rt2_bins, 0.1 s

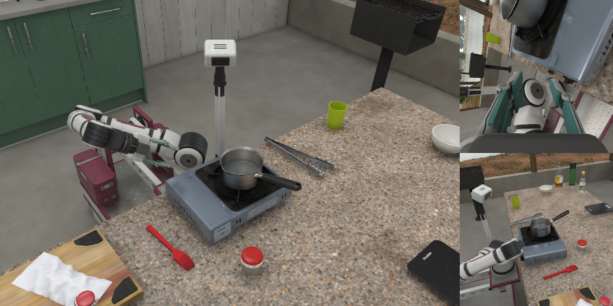R 491 -162 912, 15 79 -59, 27 -61 -75, 46. Camera 1395 -636 1719, -61 49 -62, 62 79 2

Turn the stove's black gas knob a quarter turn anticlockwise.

0 125 120 118 142 130 130 157
